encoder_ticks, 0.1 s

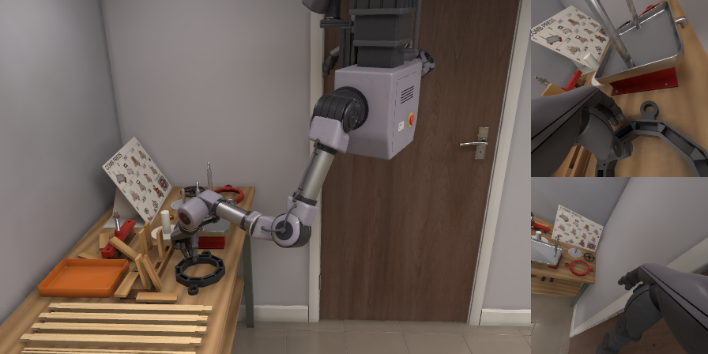R joints 50 95 127 -78 98 -143, 293 -342 552, 0 0 -100, 100 0 0, 96, tips 15 -12 123, 26 105 124, 5 106 125, -16 106 122, -40 102 103. L joints 5 26 95 39 -68 -23, 485 385 32, -6 2 -100, -91 41 7, 36, tips 15 -21 124, 23 -71 125, 5 -72 125, -11 -40 66, -27 -38 59. Torso joints 671. Base. Camera -474 1327 815, 53 -77 -36, -83 -55 -3
2617,3127,3489,1156,3159,419,96,15,-12,123,26,105,124,5,106,125,-16,106,122,-40,102,103,2100,2344,3126,2494,1272,1782,36,15,-21,124,23,-71,125,5,-72,125,-11,-40,66,-27,-38,59,671,0,0,2048

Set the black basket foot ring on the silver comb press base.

2617,3126,3488,1156,3159,419,96,15,-12,123,26,105,124,5,106,125,-16,106,122,-40,102,103,2102,2335,3109,2486,1284,1769,29,15,-24,124,23,-66,125,5,-67,125,-11,-40,67,-27,-38,60,671,0,0,2048
